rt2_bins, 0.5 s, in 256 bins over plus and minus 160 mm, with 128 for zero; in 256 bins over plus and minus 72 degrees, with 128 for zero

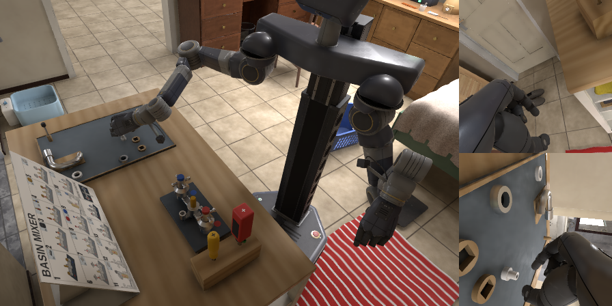R 461 -571 898, -19 -73 -66, 97 -25 0, 14, tips 15 26 124, 15 68 125, 6 44 74, -10 40 66, -21 39 60. L 346 349 956, 0 0 -100, -100 0 0, 18, tips 15 -24 125, 15 -69 125, 6 -44 74, -10 -40 66, -22 -39 59. Base. Camera 937 320 1693, -58 -43 -70, -62 78 4

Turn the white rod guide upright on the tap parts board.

0 125 128 106 128 128 128 216 128 128 128 128 128 128 128 128 128 128 128 128 128 128 128 128 128 128 128 128 128 209 128 128 128 128 128 128 128 128 128 128 128 128 128 128 128 128 128 128
